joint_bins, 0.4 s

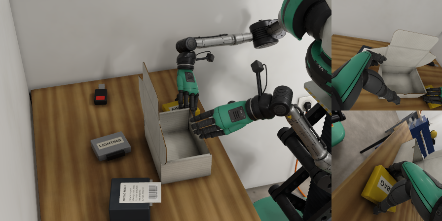R joints 5 46 2 105 83 -77 -89, 442 -288 21, 34 2 -94, -3 100 2, 96, tips 15 -11 123, 21 105 124, 4 104 125, -13 102 122, -28 103 103. L joints 27 14 -13 129 34 -86 60, 484 37 241, 8 -75 -65, -99 -13 3, 96, tips 15 12 123, 21 -106 124, 4 -106 125, -13 -107 122, -28 -104 102. Torso joints 254. Base. Camera 969 1063 1133, -25 -75 -61, -94 33 -1

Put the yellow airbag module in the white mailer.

128 128 128 128 128 128 128 213 128 138 130 128 118 130 128 126 128 128 126 128 128 126 129 128 128 128 128 128 128 128 255 128 128 128 128 128 128 128 128 128 128 128 128 128 128 128 128 128 128 128
